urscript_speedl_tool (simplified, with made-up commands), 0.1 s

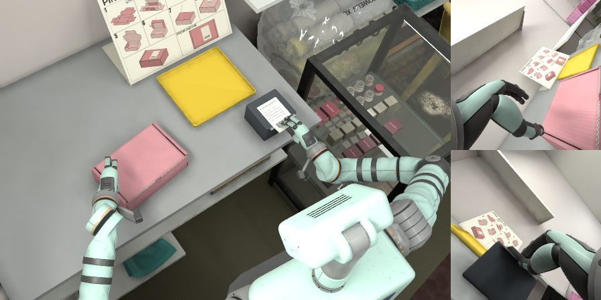R 284 1412 878, -51 51 70, -30 -86 41, 0, tips 12 38 102, 16 47 105, 4 48 104. L -206 1308 633, -6 87 50, 10 50 -86, 54, tips 12 -6 104, 18 -73 105, 4 -72 105. Base. Camera 2340, 6 87 48, 100 -7 0

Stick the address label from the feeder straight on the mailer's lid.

right: speedl(in_tool([0.000, 0.000, 0.000, 0.00, 0.00, 0.00]), a=5)
right: rq_move(255)
right: set_thumb([0.000, 0.000, 0.000])
right: set_index([0.000, 0.000, 0.000])
right: set_middle([0.000, 0.000, 0.000])
left: speedl(in_tool([0.000, 0.000, 0.000, 0.00, 0.00, 0.00]), a=5)
left: rq_move(84)
left: set_thumb([0.000, 0.000, 0.000])
left: set_index([0.000, 0.000, 0.000])
left: set_middle([0.000, 0.000, 0.000])
set_base([0.000, 0.000, 0.00])
